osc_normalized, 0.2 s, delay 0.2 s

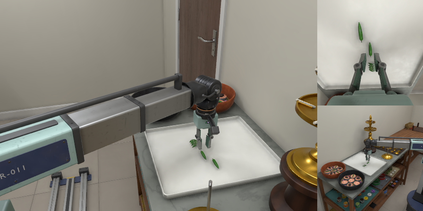R 392 -688 58, 0 0 -100, 1 100 0, 21. Base. Camera -326 -384 647, 86 -17 -48, -21 -98 -3

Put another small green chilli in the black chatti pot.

[-0.001, 0.001, -0.078, 0.000, 0.000, 0.000, 0.55, 0.000, 0.000, 0.000]
